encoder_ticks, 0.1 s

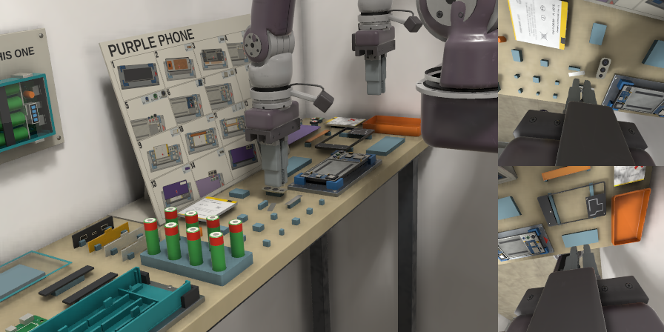R joints 12 16 28 113 0 24 -12, 370 -256 127, -1 0 -100, 0 -100 0, 12. L joints -12 29 31 105 -2 14 14, 391 121 51, 1 1 -100, 0 -100 -1, 9. Torso joints 778. Base. Camera -137 954 394, 54 -78 -31, -83 -55 -7
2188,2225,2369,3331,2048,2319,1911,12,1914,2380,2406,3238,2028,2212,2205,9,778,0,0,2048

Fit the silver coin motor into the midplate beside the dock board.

2188,2225,2369,3330,2049,2319,1909,12,1831,2407,2389,3199,2051,2240,2265,6,778,0,0,2048
